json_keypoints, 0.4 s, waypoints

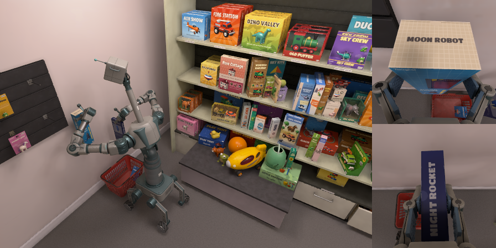R 562 -142 799, 67 2 -74, 3 -100 1, 34. L 605 194 1022, 83 0 -56, 1 -100 1, 92. Base. Camera -1070 1096 2153, 44 -68 -59, -84 -54 0
{"right": {"points": [481.7, -143.9, 888.2, 561.0, -115.0, 798.8, 562.9, -168.6, 799.2]}, "left": {"points": [505.4, 194.2, 1089.6, 605.2, 138.2, 1023.2, 604.5, 249.9, 1021.7]}, "base": [0.0, 0.0, 0.000]}

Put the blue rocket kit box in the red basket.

{"right": {"points": [456.4, -103.1, 752.2, 534.3, -73.6, 662.2, 537.2, -124.3, 662.4]}, "left": {"points": [479.6, 180.5, 980.6, 578.3, 125.5, 913.8, 579.7, 231.6, 912.8]}, "base": [-0.1, 0.1, 0.000]}
